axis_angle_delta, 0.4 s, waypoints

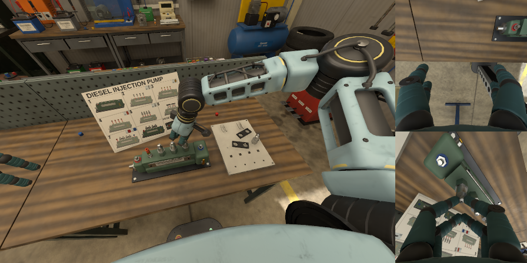R 435 -19 178, 16 19 -97, -76 65 0, 5, tips 18 -10 130, 19 11 130, -19 6 128, -19 -5 128. L 315 398 306, 0 0 -100, 0 -100 0, 112, tips 19 66 131, 19 -66 131, -19 -66 131, -19 66 131. Base. Head -13 52. Camera 126 -15 596, 61 -14 -78, -22 -98 0

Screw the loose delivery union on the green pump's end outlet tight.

right position: 0.6 -1.6 0.0; rotation: 0.00 0.00 -1.00 61.6; gripper: 0.0; thumb: 0.0 1.7 -0.9; index: 0.0 -2.6 -1.4; middle: 0.0 -2.0 -1.2; ring: 0.0 2.0 -1.2
left position: 0.0 0.0 0.0
base: 0.0 0.0 0.0
